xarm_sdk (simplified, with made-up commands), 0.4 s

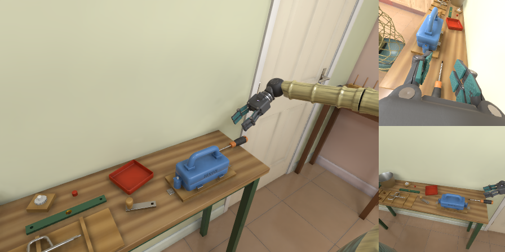R 710 -529 1013, 6 81 -58, 100 -7 0, 53. Base. Camera 191 196 1514, 65 -54 -53, -60 -80 7
arm.set_servo_cartesian([709.7, -528.7, 1013.3, -180.0, -54.7, 86.0])
arm.set_gripper_position(400)
base.move(0.0, 0.0, 0.0)

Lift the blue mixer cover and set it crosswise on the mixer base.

arm.set_servo_cartesian([698.8, -479.4, 1047.3, -180.2, -37.1, 86.6])
arm.set_gripper_position(378)
base.move(0.2, 0.0, 0.0)
